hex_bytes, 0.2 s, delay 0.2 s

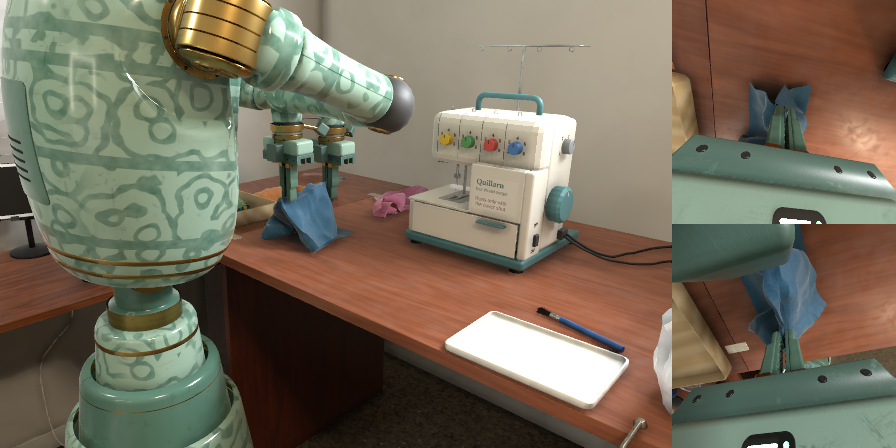R -99 302 1142, 1 100 1, 71 0 -70, 6. L -11 319 1225, 0 100 0, 72 0 -70, 2. Base. Camera 416, 0 31 95, 100 0 0

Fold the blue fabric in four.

7FC8A872B800800800F2E8088AE701800800800F66800800800
